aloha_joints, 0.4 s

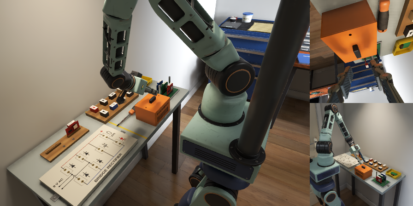R joints -43 37 -27 129 -46 46 -30, 379 -89 156, 1 -76 -65, 100 1 1, 44. Torso joints 422. Base. Camera -75 551 655, 45 -67 -59, -85 -53 -4
[-0.759, 0.638, -0.465, 2.245, -0.799, 0.807, -0.530, 0.32, 0.422, 0.000, 0.000, 0.000]

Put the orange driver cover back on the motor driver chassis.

[-0.747, 0.724, -0.462, 2.245, -0.818, 0.733, -0.472, 0.32, 0.422, 0.000, 0.000, 0.000]
